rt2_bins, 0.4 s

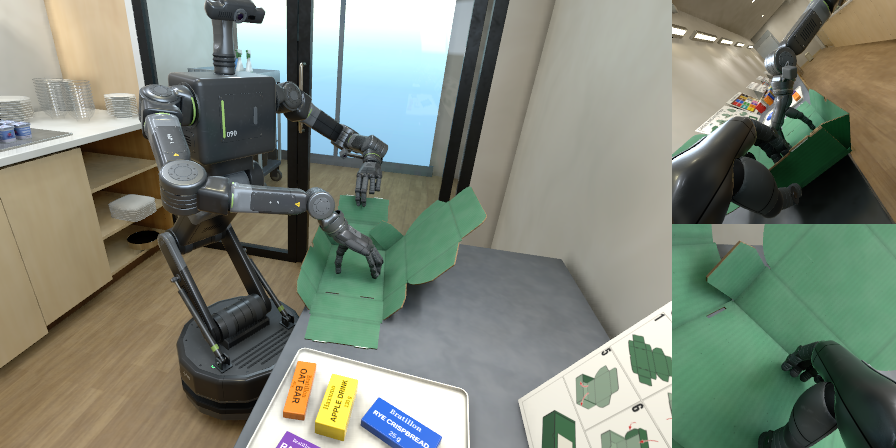R 561 -8 17, 1 1 -100, 74 67 1, 78, tips 14 0 124, 21 92 125, 4 92 125, -13 93 122, -28 94 107. L 426 181 116, 27 -36 -89, -41 79 -44, 28, tips 15 -25 124, 23 -68 125, 6 -68 125, -10 -41 66, -21 -39 60. Base. Camera 1058 -705 557, -57 69 -43, 75 66 5

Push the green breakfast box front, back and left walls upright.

0 128 128 128 128 128 128 56 129 129 128 128 128 128 128 128 128 128 128 128 128 128 128 128 128 128 128 128 128 215 128 122 128 128 132 128 128 135 128 128 128 128 128 128 128 128 128 128
